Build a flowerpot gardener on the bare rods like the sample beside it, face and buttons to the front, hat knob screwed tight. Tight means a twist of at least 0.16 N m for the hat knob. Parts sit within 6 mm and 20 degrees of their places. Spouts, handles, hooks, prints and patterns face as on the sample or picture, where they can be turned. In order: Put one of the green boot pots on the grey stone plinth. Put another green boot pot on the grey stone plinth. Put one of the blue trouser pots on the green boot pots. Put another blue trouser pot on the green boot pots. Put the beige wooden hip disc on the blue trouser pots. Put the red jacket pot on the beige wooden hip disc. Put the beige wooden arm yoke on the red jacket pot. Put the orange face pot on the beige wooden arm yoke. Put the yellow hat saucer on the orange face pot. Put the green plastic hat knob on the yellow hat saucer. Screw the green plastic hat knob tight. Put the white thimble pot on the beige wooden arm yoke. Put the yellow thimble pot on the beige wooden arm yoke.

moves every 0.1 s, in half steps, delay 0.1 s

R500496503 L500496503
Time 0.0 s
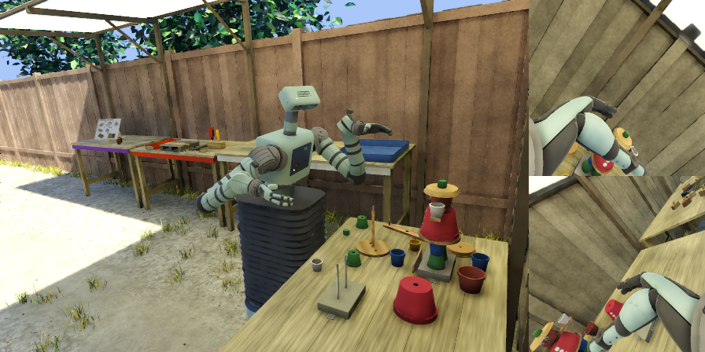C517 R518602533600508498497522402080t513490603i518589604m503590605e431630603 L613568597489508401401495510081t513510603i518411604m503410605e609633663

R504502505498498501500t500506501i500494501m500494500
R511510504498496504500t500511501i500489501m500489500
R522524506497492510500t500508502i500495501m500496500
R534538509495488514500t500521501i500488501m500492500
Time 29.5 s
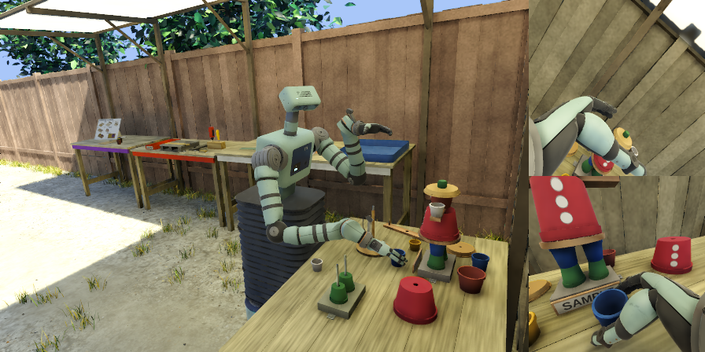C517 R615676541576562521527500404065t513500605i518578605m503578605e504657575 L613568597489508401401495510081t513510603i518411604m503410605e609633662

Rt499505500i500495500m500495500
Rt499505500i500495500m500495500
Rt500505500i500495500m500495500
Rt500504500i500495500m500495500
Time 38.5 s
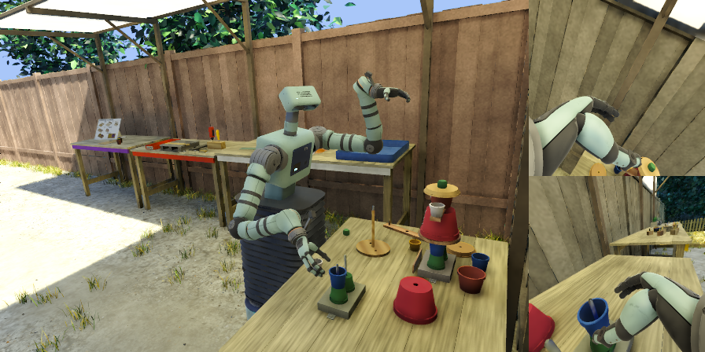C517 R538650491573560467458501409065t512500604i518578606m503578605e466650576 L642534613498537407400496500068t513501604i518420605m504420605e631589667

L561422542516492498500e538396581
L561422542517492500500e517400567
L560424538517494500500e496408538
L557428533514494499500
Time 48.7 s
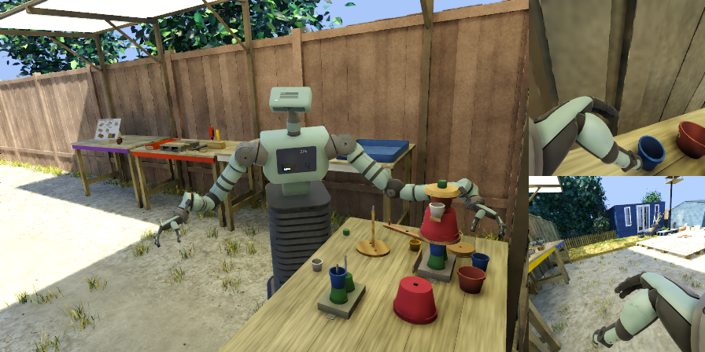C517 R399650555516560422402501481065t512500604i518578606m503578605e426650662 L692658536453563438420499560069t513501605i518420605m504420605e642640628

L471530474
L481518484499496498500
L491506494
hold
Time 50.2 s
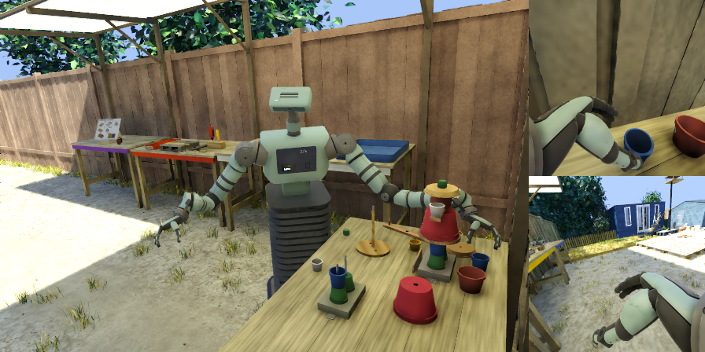C517 R399650555516560422402501481065t512500604i518578606m503578605e426650663 L687664531457564437417500556069t513501605i518420605m504420605e635644624

L485522484
L482530479
L482534476
L485534479
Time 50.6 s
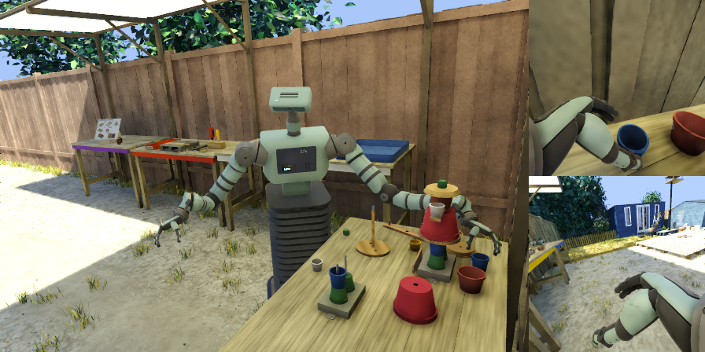C517 R399650555516560422402501481065t512500604i518578606m503578605e426650663 L684669527457564437417500556069t513501605i518420605m504420605e634644622

L489528488
L492518493
L496508498
hold
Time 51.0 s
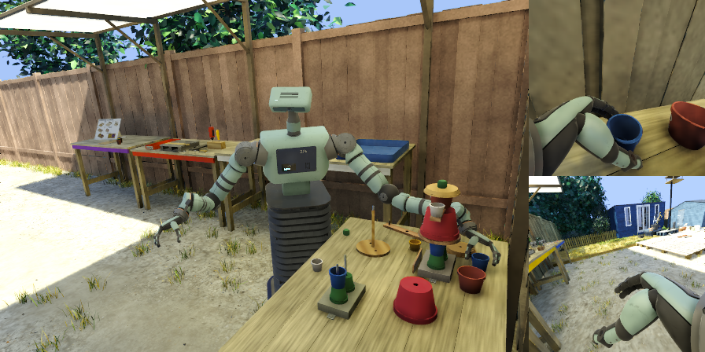C517 R399650555516560422402501481065t512500604i518578606m503578605e426650663 L681676523457564437417500556069t513501605i518420605m504420605e633643619

hold
hold
Lt500495500i500506500m500505500
hold
Li500506500m500505500
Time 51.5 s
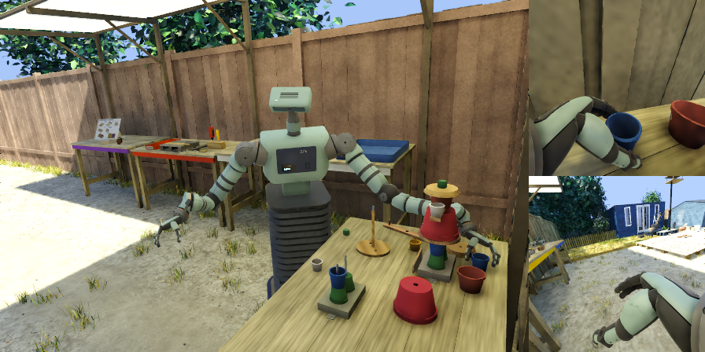C517 R399650555516560422402501481065t512500604i518578606m503578605e426650663 L681676523457564437417500556064t513499605i518423605m504423605e633643619

Lt500496500i500506500m500505500
Lt500496500i500506500m500505500
Lt500496500i500506500m500505500
Lt500496500i500505500m500505500
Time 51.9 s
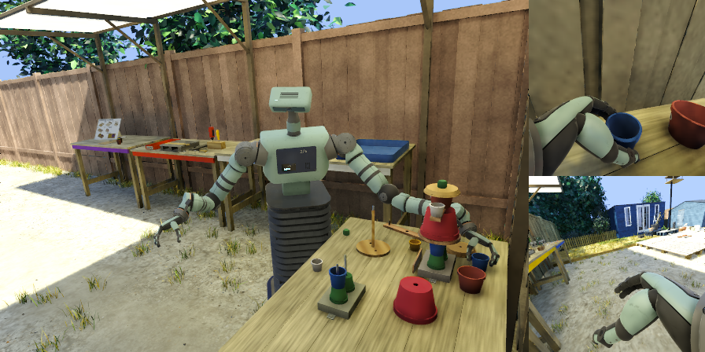C517 R399650555516560422402501481065t512500604i518578606m503578605e426650663 L681676523457564437417500556052t513494605i518431605m504429605e633643619

Lt500496500i500505500m500505500
Lt500496500i500505500m500505500
Lt500501500i500499500m500505500
Li500499500m500505500
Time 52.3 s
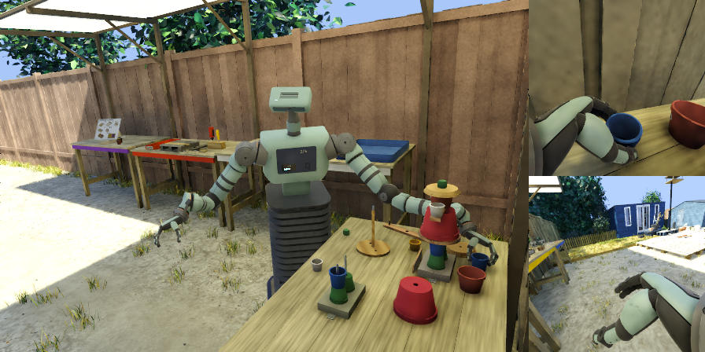C517 R399650555516560422402501481065t512500604i518578606m503578605e426650663 L681676523457564437417500556045t513492605i518434605m504435605e633643619

Lt500497500i500502500m500501500
Lt500490499i500506499m500501499
Lt501484499i500509499m500502499
L500490503t501485499i500509499m500504499
L501480504t501485499i500510499m500506499
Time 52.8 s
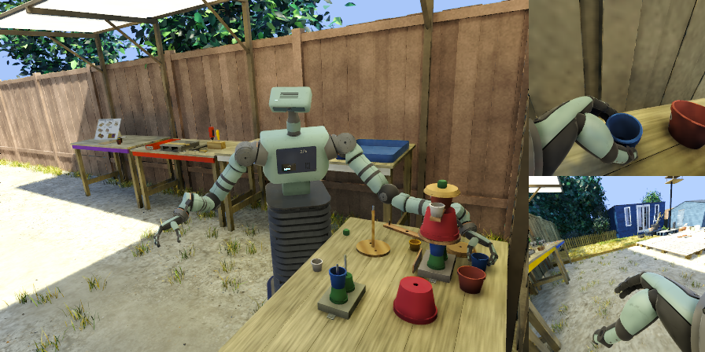C517 R399650555516560422402501481065t512500604i518578606m503578605e426650663 L681676523457564437417500556044t513491604i518435605m504435605e633643619

L503476518500502500500
L505478541
L512480563t501485498m500505499
L519482583503498500500
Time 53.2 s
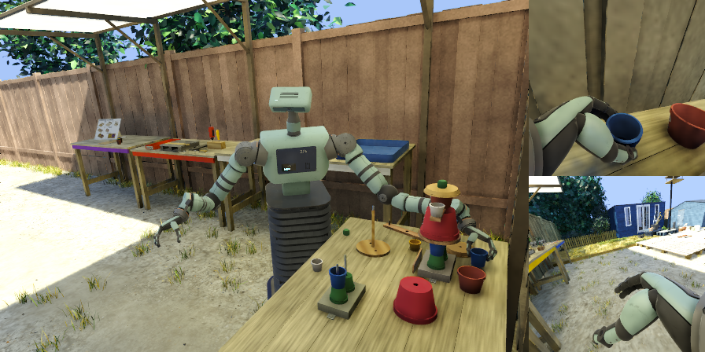C517 R399650554516560422402501481065t512500604i518578606m503578605e426650663 L682673527457564437418500557043t513491605i518435605m504436605e633645623

L524468587506490498500
L528442579506480495500e495524546
L528420564509474496500e497512522
L523406545509474496500
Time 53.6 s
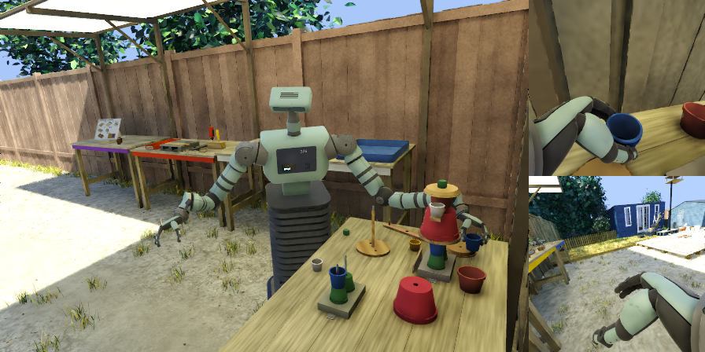C517 R399649555516560421402501481065t512500604i518578606m503578605e426650663 L688663546465568436412500548043t513491605i518435605m504436605e633653637

L517398520508478497500
L504394489506486498500
L494398462504494499500
L487408445502500499500
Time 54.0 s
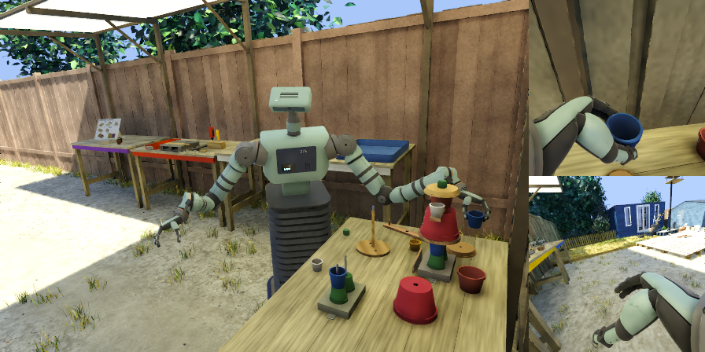C517 R399650555516560422402501481065t512500604i518578606m503578605e426650662 L691645549475572435407500536043t513491605i518435605m504436605e635649633

L481412437502504499500
L478414434500508500500
L477414435
L471416437499506498500
